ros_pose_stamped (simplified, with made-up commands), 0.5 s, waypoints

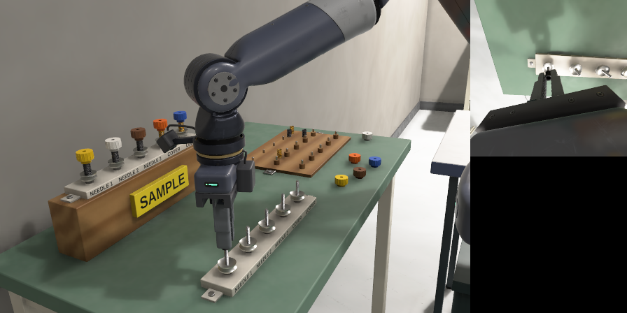R 445 452 76, 0 0 -100, 35 -94 0, 12. Base. Camera 123 930 410, 50 -80 -35, -86 -51 -5
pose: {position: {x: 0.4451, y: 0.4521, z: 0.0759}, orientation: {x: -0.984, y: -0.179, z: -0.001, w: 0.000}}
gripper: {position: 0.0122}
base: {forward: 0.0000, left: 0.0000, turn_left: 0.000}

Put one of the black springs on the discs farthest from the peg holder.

pose: {position: {x: 0.4450, y: 0.4523, z: 0.0491}, orientation: {x: -0.984, y: -0.179, z: -0.001, w: 0.000}}
gripper: {position: 0.0079}
base: {forward: -0.0001, left: 0.0000, turn_left: 0.000}
